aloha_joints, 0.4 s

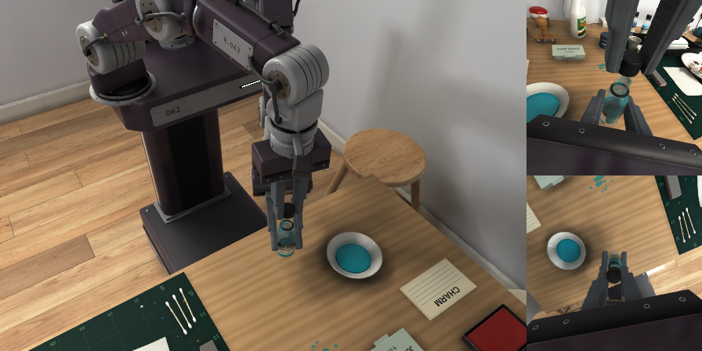R joints -13 52 49 0 79 -154, 547 -72 166, 0 0 -100, -22 -98 0, 23. L joints -28 51 116 0 -46 0, 555 -77 77, 76 -41 -50, -47 -88 0, 32. Torso joints 573. Camera 935 -369 727, -60 38 -71, 54 84 0
[-0.492, 0.884, 2.018, 0.005, -0.804, -0.003, 0.29, -0.234, 0.901, 0.854, 0.000, 1.383, -2.689, 0.21, 0.573]

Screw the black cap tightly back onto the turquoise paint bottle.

[-0.491, 0.883, 2.019, 0.004, -0.804, -0.003, 0.21, -0.234, 0.911, 0.922, 0.000, 1.306, -2.688, 0.00, 0.573]
